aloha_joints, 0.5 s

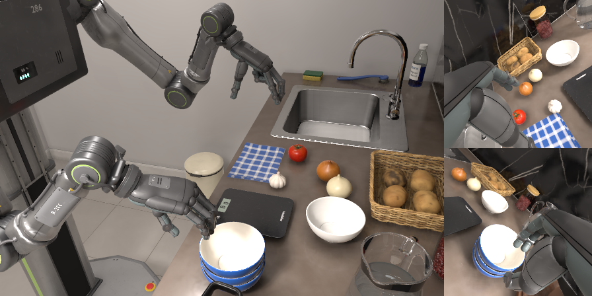R joints 21 13 117 25 -88 -5, 644 -215 194, 17 8 -98, 90 38 19, 50, tips 18 22 148, 25 89 150, 5 90 149, -15 91 145, -33 94 130. L joints 36 17 116 14 -113 16, 660 260 287, 0 0 -100, -100 0 0, 114, tips 18 13 147, 28 -124 148, 8 -124 149, -12 -48 79, -26 -46 71. Torso joints 945. Camera 933 -717 736, -32 79 -52, 94 34 -6
[0.632, 0.289, 2.030, 0.248, -1.980, 0.284, 1.00, 0.018, 0.013, 0.147, 0.028, -0.124, 0.148, 0.008, -0.124, 0.149, -0.012, -0.048, 0.079, -0.026, -0.046, 0.071, 0.367, 0.221, 2.034, 0.431, -1.528, -0.089, 0.43, 0.018, 0.022, 0.148, 0.025, 0.089, 0.150, 0.005, 0.090, 0.149, -0.015, 0.091, 0.145, -0.033, 0.094, 0.130, 0.945]

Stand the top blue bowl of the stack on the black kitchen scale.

[0.632, 0.288, 2.029, 0.247, -1.979, 0.284, 1.00, 0.018, 0.013, 0.147, 0.028, -0.124, 0.148, 0.007, -0.124, 0.149, -0.012, -0.048, 0.079, -0.025, -0.046, 0.071, 0.303, 0.222, 1.956, 0.541, -1.355, -0.254, 0.40, 0.018, 0.024, 0.148, 0.025, 0.088, 0.149, 0.005, 0.088, 0.149, -0.015, 0.089, 0.145, -0.033, 0.090, 0.130, 0.945]
